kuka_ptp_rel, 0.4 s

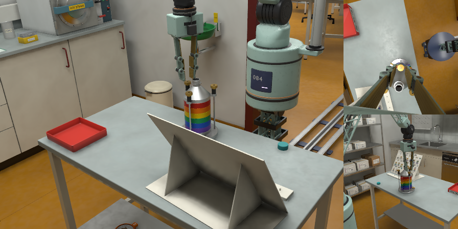R joints 2 29 112 0 38 110, 715 -21 252, 0 0 -100, -93 36 0, 34. Torso joints 156. Base. Camera 1793 890 756, -66 -62 -44, -66 75 -6

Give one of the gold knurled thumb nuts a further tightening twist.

PTP_REL {A1 -0.68, A2 -2.05, A3 -0.72, A4 0.65, A5 2.62, A6 -26.48}
